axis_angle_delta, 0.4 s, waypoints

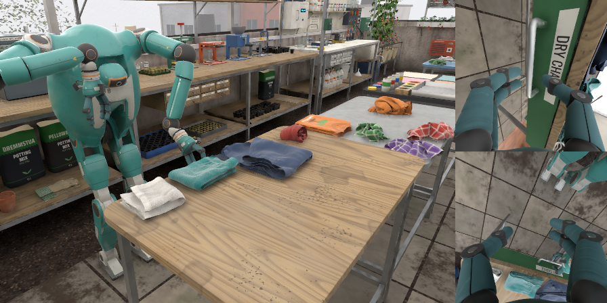R 305 -161 956, 1 0 -100, -50 87 -1, 60, tips 0 -39 145, 12 38 146, -12 38 146. L 554 132 735, 79 4 -61, 61 4 79, 32, tips 0 25 145, 12 -24 146, -12 -24 147. Base. Camera 1474 -659 1317, -64 66 -39, 72 70 -1

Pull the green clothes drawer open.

right gripper: 6.0; thumb: 0.0 0.0 0.0; index: 0.0 0.1 0.0; middle: 0.0 0.1 0.0
left position: 2.5 0.2 -2.2; rotation: -0.17 -0.92 -0.35 0.1; gripper: 2.4; thumb: 0.0 -0.7 -0.1; index: 0.0 0.5 -0.1; middle: 0.0 0.5 -0.1
base: 0.0 0.0 0.0
